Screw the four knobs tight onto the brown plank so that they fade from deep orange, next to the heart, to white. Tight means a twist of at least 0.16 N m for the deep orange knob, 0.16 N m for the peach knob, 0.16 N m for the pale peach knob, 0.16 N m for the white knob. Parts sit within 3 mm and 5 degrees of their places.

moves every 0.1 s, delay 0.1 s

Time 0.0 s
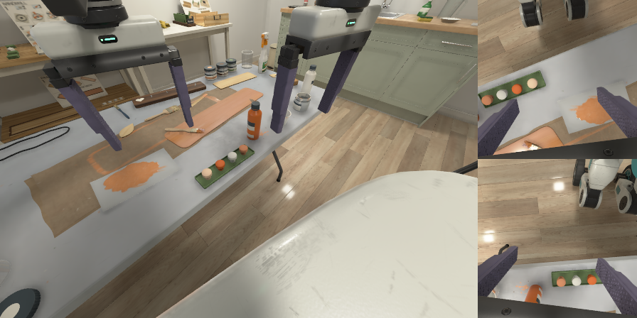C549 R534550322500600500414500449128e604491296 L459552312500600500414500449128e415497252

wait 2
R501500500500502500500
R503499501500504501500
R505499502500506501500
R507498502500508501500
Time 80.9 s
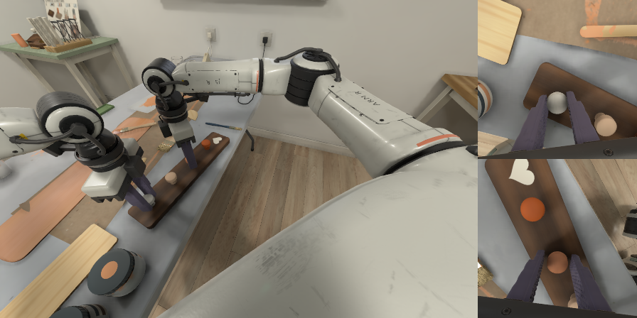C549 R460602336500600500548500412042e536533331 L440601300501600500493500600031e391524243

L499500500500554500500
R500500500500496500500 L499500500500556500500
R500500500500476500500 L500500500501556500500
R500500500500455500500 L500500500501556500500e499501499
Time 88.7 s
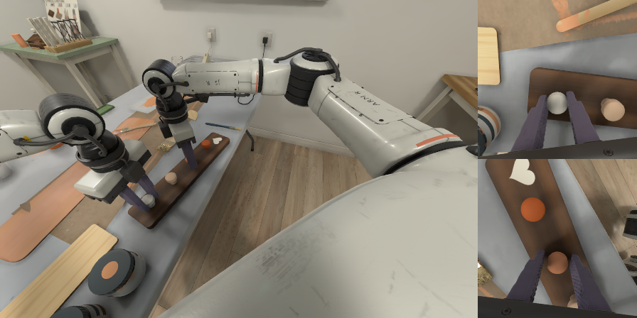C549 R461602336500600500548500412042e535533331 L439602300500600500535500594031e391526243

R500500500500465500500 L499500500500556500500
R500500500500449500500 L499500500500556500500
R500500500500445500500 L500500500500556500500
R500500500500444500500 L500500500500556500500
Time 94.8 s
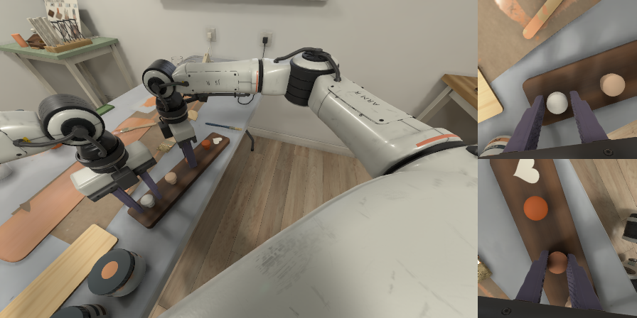C549 R460602336500600500549500413030e535533331 L439602300500600500559500581043e390526243

L500500500499444500500
L500500500500456500500
L500500500500479500500
L500500500500495500500
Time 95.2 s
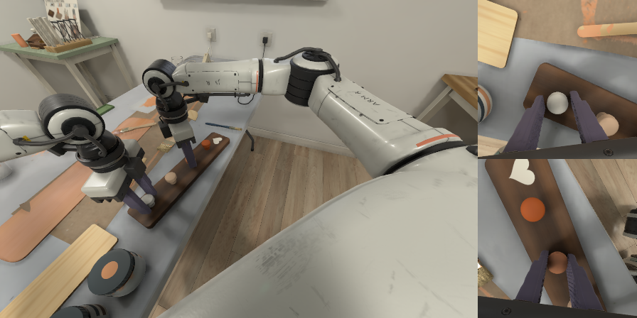C549 R460602336500600500548500412030e535533331 L439602300500600500492500600043e391525243

L500500500
hold
R500500500500500500512 L500500500500500500460
L500500500500500500460
L500500500500500500460
L500500500500500500461
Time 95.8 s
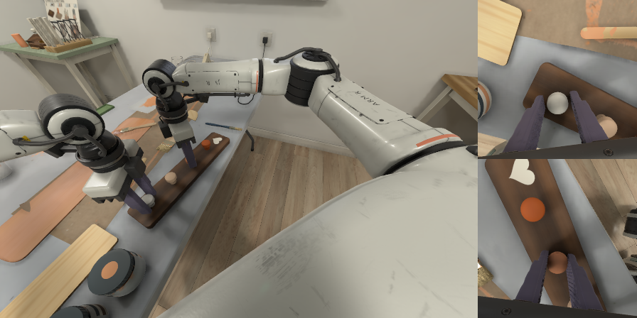C549 R460602336500600500548500412030e535533331 L439602300500600500491500600039e391525243

hold
hold
L500500500500513500500
L500500500500536500500
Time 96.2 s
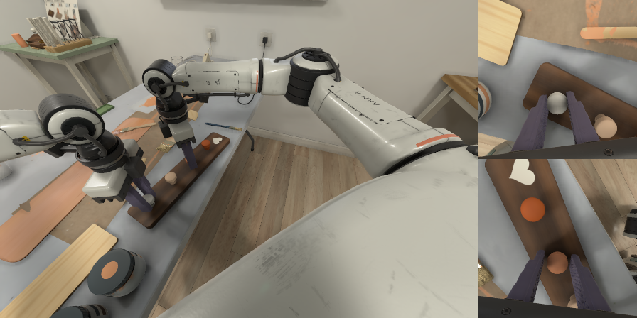C549 R460602336500600500548500412042e535533331 L439602300500600500491500600030e391525243

L500500500500551500500
L500500500500555500500
R500500500500487500500 L500500500500556500500e499501499
R500500500500464500500 L500500500500556500500
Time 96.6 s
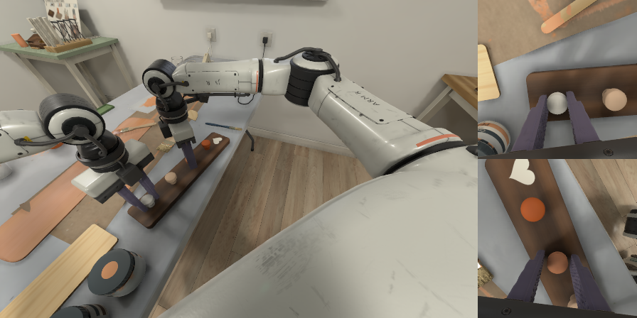C549 R460602336500600500548500412042e535533331 L439602300500600500554500584030e391526243

R500500500500449500500 L500500500500556500500
R500500500500445500500 L500500500500557499500
R500501500500444500500 L500500500500557499500
R500501500500444500500 L500500500500556500500
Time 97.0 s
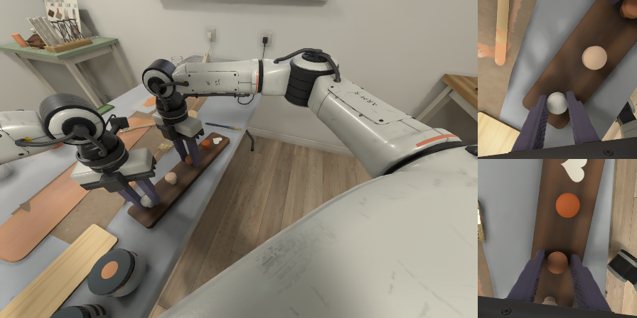C549 R460602336500600500592500460042e535533331 L439602300500600500599500515030e390528243

R500500500500444500500 L500500500500556499500e499502499
R500499500500444500500 L500500500500556499500
R500499500500443500500 L500500500500556499500
R500500500500443500500 L500500500500556499500
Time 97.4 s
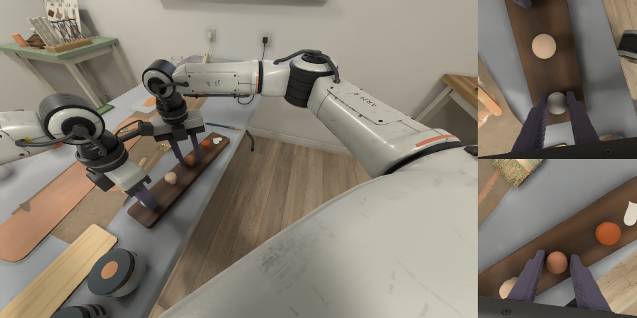C549 R460602336500600500590500543042e535534331 L439602300500600500577500436030e390529243

R500500500500444500500 L500500500500556499500
R500500500500444500500 L500500500500557500500e499501499
R500500500500444500500 L500500500500557500500
R500500500500444500500 L500500500500556500500
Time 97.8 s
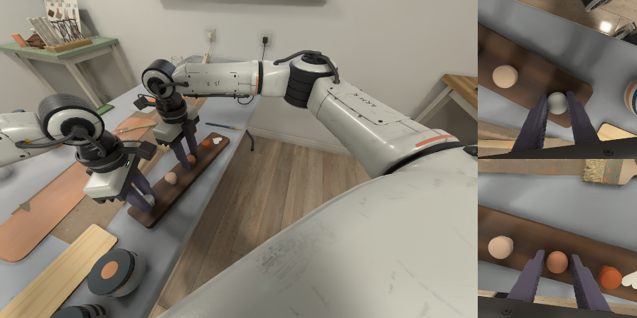C549 R460602336500600500527500596042e535534331 L439602300500600500502500400030e390530243

R500500500500444500500 L500500500500556500500
R500500500500444500500 L500501500500556500500
R500500500500444500500 L500501500500556500500e501499501
R500500500500444500500 L500501500500556500500
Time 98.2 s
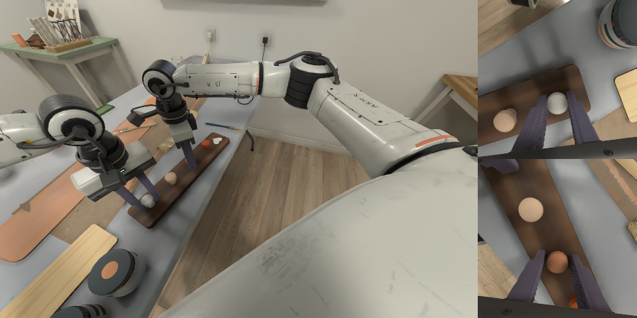C549 R460602336500600500446500584042e536535331 L439602300500600500426500432030e390531243

R500500500500444500500 L500501500500557500500
R500500500500444499500 L500501500500557500500
R500501500500444499500 L500501500500544500500
R500501500500444500500 L500501500500521500500
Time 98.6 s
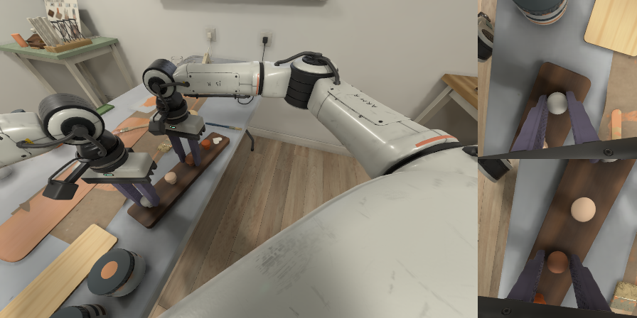C549 R460602336500600500401500515042e536535331 L439602300500600500401500511030e390531243

R500500500500444500500
R500500500500443500500
R499500500500456500500
R500500500500479500500
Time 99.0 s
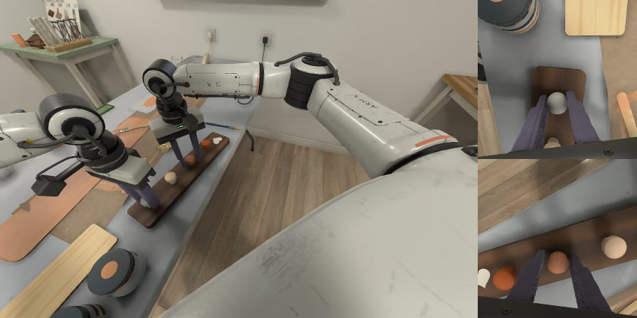C549 R460602336500600500424500436042e536535331 L439602300500600500404500529030e390532243

hold
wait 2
R500500500500500500460 L500500500500500500512
R500500500500500500460
R500500500500500500460
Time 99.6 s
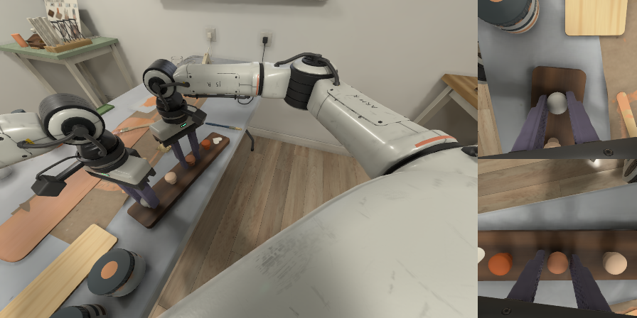C549 R460602336500600500437500422042e536535331 L439602300500600500404500529030e390532243

hold
R500500500500500500469
hold
L500500500500487500500
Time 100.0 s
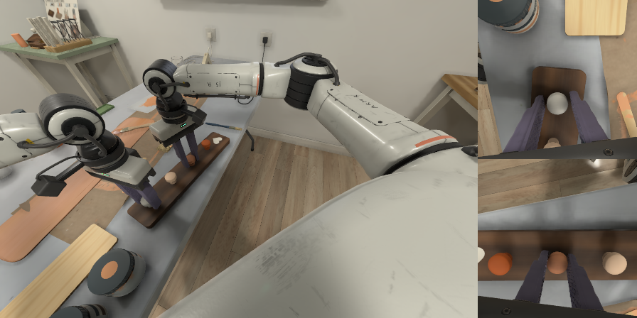C549 R460602336500600500437500422030e536535331 L439602300500600500404500529042e390532243

L500500500500464500500
R500500500500513500500 L500500500500449500500
R500500500500535500500 L500500500500445500500e501496501
R499500500500551500500 L500500500500444500500
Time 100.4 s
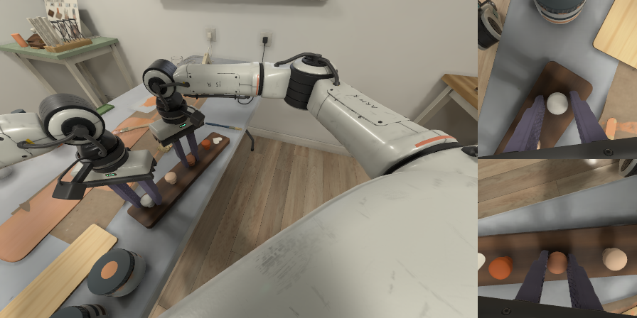C549 R460602336500600500426500433030e536535331 L439602300500600500403500474042e390532243

R499500500500555500500 L500500500500443500500
R499500500500556500500e499496499 L500501500500444500500
R500500500500556500500 L500501500500444500500
R500500500500556500500 L500500500500444499500e499496498
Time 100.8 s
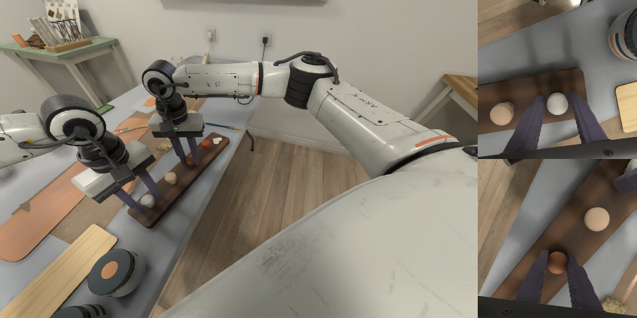C549 R460602336500600500400500509030e535534331 L439602300500600500456500410042e390531243

R500500500500556500500 L500499500500444499500
R500500500500556500500 L500499500500444500500
R500500500500556500500 L500500500500444500500
R500500500500556500500 L500501500500444500500
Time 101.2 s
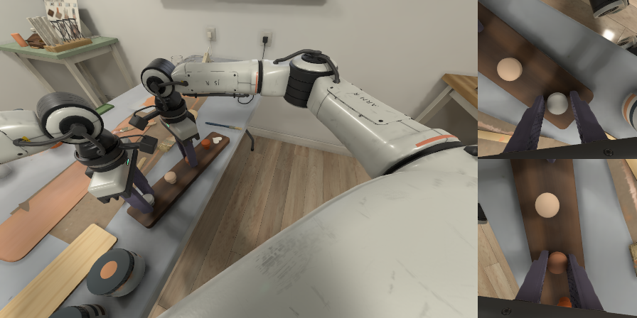C549 R460602336500600500441500581030e535534331 L439601300500600500538500407042e390529243

R500500500500556501500 L500500500500443500500
R500500500500556501500 L500500500500443500500
R500500500500556500500 L500500500500444500500e502495502
R500500500500556500500 L500500500500444500500
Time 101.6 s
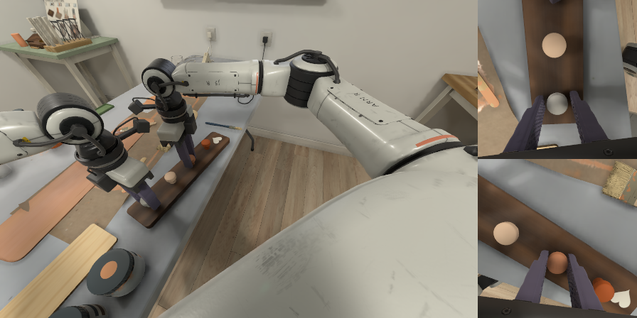C549 R460602336500600500521500598030e535534331 L439602300500600500595500468042e390528243

R500500500500556500500 L500500500500444500500
R500500500500556500500 L500500499499444500500
R500500500500556500500 L500500500500444500500
R500500500500556500500 L500500500500444500500e501494500
